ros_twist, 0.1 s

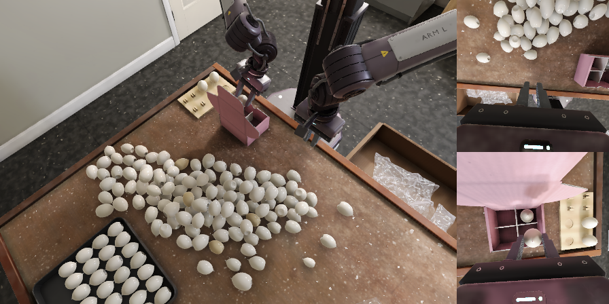R 444 -19 869, 25 -18 -95, -6 -98 18, 38. L 473 257 933, 1 0 -100, -8 -100 0, 14. Base. Camera 879 381 1590, -31 -37 -88, -67 74 -7

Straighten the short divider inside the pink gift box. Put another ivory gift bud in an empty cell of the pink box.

right_twist: {linear: {x: -0.001, y: 0.001, z: -0.010}, angular: {x: 0.00, y: 0.00, z: 0.00}}
right_gripper: {position: 0.033}
left_twist: {linear: {x: 0.000, y: 0.000, z: 0.000}, angular: {x: 0.00, y: 0.00, z: 0.00}}
left_gripper: {position: 0.014}
cmd_vel: {linear: {x: 0.000, y: 0.000}, angular: {z: 0.00}}
